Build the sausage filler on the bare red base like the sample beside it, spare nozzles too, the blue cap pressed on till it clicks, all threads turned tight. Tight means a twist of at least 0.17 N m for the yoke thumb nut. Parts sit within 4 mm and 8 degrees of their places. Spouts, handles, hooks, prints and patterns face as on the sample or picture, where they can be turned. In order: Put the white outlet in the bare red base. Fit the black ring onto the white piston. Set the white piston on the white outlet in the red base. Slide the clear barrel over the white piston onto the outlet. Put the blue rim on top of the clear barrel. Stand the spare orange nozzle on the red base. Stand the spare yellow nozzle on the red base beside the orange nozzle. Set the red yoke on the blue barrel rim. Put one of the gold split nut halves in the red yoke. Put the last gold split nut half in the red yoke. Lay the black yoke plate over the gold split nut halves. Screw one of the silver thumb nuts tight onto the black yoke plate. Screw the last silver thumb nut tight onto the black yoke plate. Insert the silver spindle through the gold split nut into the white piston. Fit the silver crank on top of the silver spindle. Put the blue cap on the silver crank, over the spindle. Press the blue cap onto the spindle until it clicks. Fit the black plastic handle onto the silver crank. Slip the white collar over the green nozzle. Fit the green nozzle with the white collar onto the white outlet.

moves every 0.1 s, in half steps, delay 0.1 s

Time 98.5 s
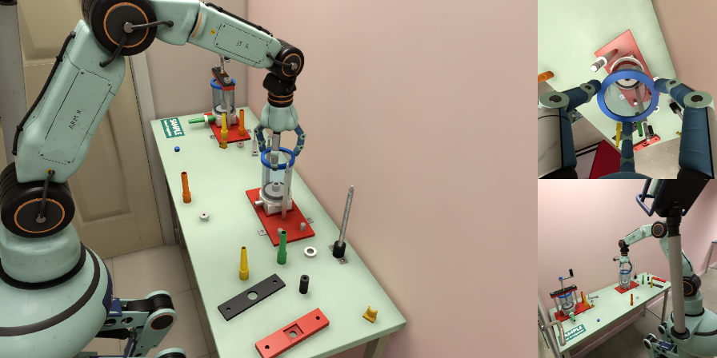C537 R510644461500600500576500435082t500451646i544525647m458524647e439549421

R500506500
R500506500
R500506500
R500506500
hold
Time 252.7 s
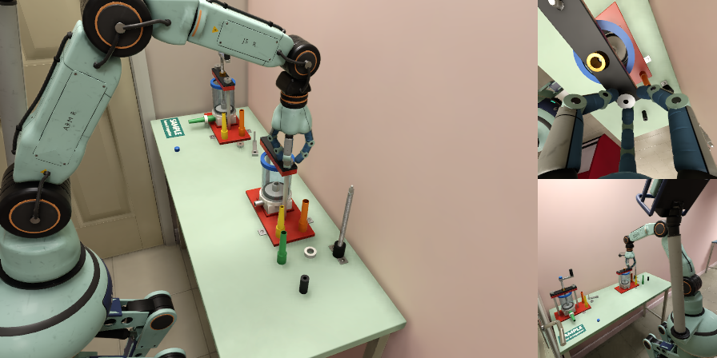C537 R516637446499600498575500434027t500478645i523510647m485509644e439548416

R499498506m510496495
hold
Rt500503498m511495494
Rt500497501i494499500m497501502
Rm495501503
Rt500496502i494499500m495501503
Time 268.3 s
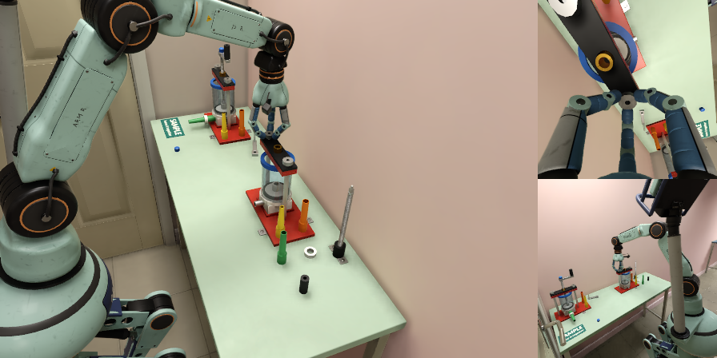C537 R505636476500600500436500577020t500482646i516509646m484509646e438550426

R500500500500606502500
R500498500500610502500
R500500500500610500500
R500500500500608500500
R500498500500608500500
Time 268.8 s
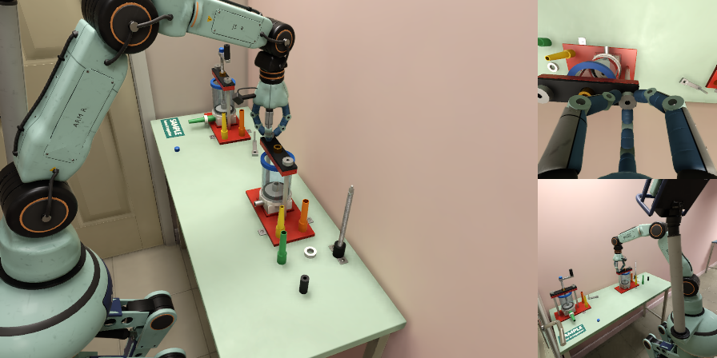C537 R505636476499600500530500596020t500482646i516509646m484509646e438550426

R500500500500610500500
R500500500500610500500
R500498500500606500500
R500500500500610500500
R500500500500608500500
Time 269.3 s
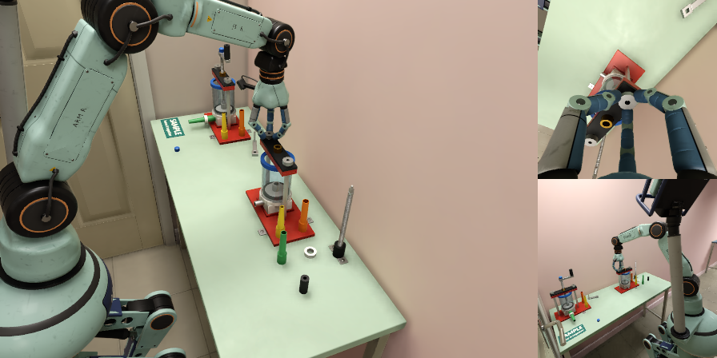C537 R505636476499600500597501525020t500482646i516509646m484509646e438550426

R500498500500610500500
R502500502500608500500
R502500500500610500500
R500498500500608500500
R500500500500610500500
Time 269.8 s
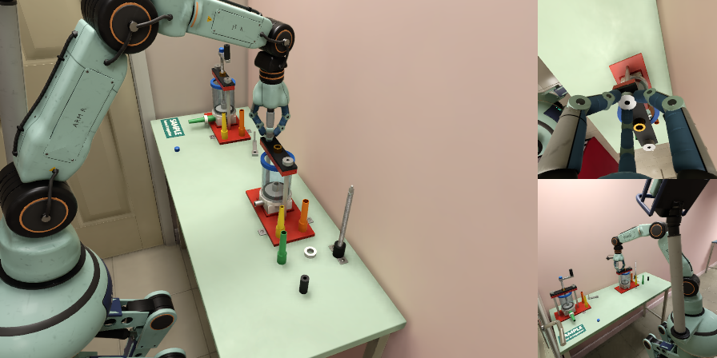C537 R505636476499600500572500431020t500482646i516509646m484509646e438550426

R500500500500608500500
R502498500500606500500
R502500500498606500500
R500500500498610500500
R500500500500610500500t501509497i489493494m513494494
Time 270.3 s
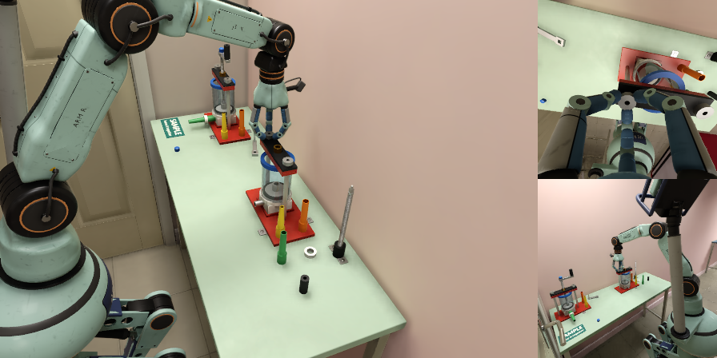C537 R505636476499600499480499402020t500482646i515509646m483509646e438550426

R500500500500602500500
R502498500500564500500
R502500500
hold
hold
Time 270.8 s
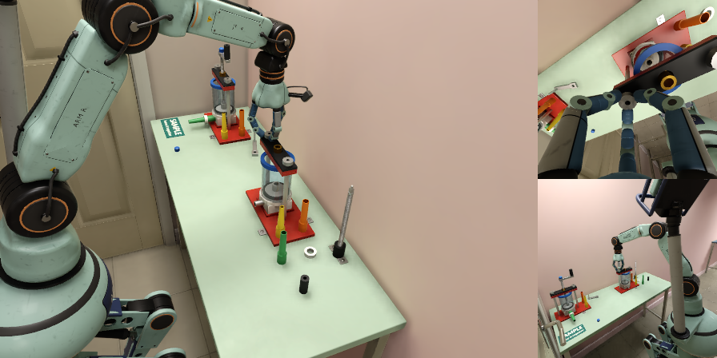C537 R505636476499600500436499423021t500482646i516509646m484510646e438550426

R500500500500500500500t500506497i491494495m510495495
Rt500502499i497498499m503498499
Rt500499500i501501500m499501500
Rt500497500i503502500m497502500
Rt500497500m497502500
hold
Rt500497500m499500500
hold
R500500500500492500500i501500501m499500500
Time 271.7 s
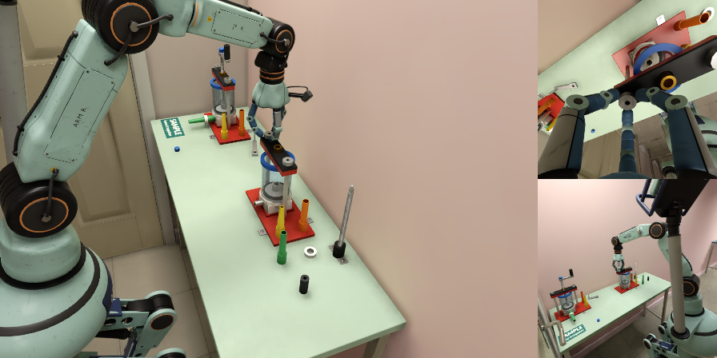C537 R505636476499600500436499423029t500478646i519511646m480512646e438550426

R500500500500454500500
R500500500500412500500
R500500500500394500500i501500500
R500500500500390500500
R500500500500390500500
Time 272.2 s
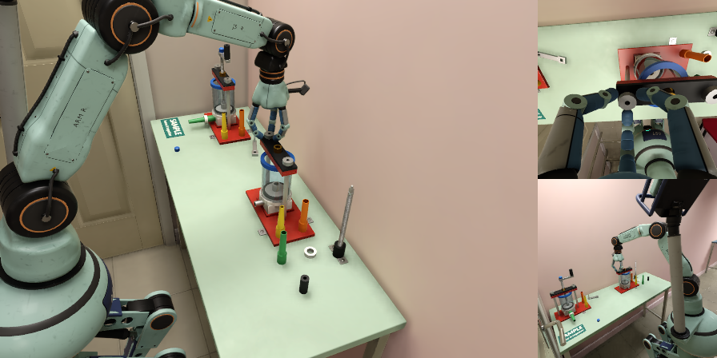C537 R505636476499600500495500400031t500476646i520511647m479512646e438550426

R500500500500388500500
R500500500500388500500
R500500500502388500500
R500500500502388500500
R500500498500388500500
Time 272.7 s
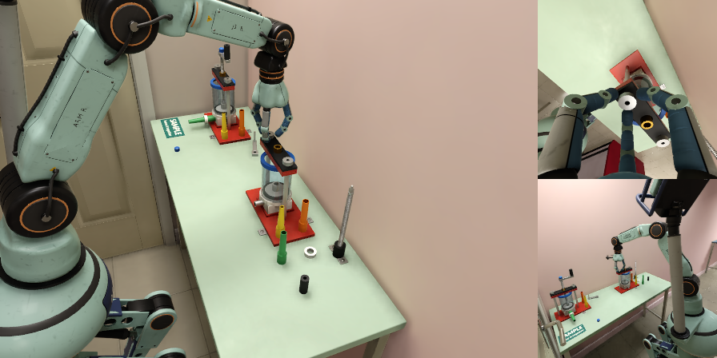C537 R505636476500600500584500446031t500476646i521512646m479512646e438550426

R500500500500388500500
R500500500500390500500
R500500500500390500500
R500500500500388500500
R500500500500390500500
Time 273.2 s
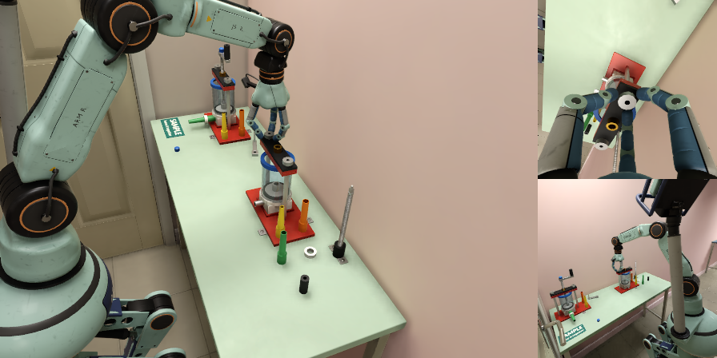C537 R505636476500600500589500545031t500476646i521512646m479512646e438550426

R500500500500390500500
R500500500500388500500
R500500500500388500500
R500500500498388500500
R500500500498388500500
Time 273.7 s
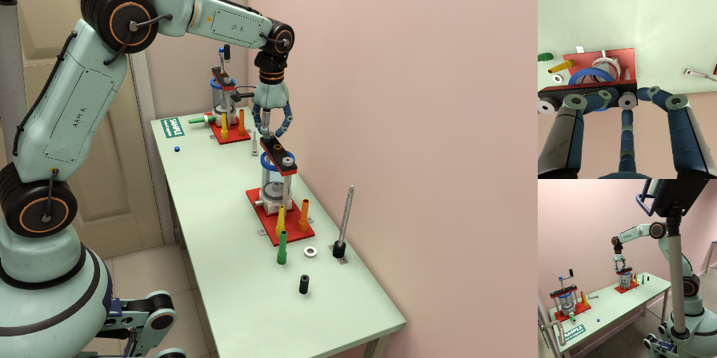C537 R505636476499600500506500600031t500476646i521512646m479512646e438550426

R500500500500388500500
R500500500500390500500
R500500500500390500500
R500500502500388500500
R500500500500390500500
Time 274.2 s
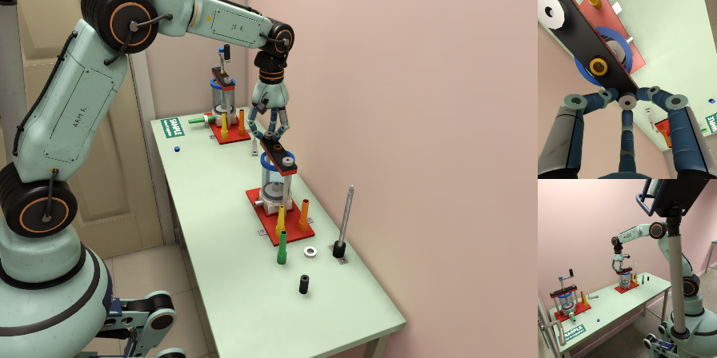C537 R505636476500600500417500556031t500476646i521512646m479512646e438550426

R500500500500390500500
R500500500500390500500
R500500500500396500500
R500500500500434500500
hold
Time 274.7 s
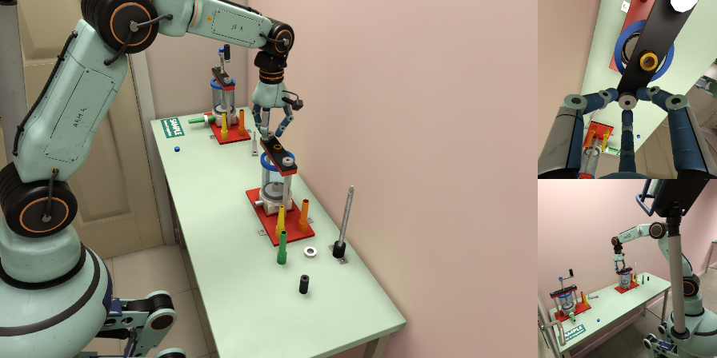C537 R505636476500600500407499462031t500476646i521512646m479512646e438550426

hold
Rt500505500i496498500m504497500
Rm508495500
Ri496498500m504498500
Rt500505500i496498500m504498500
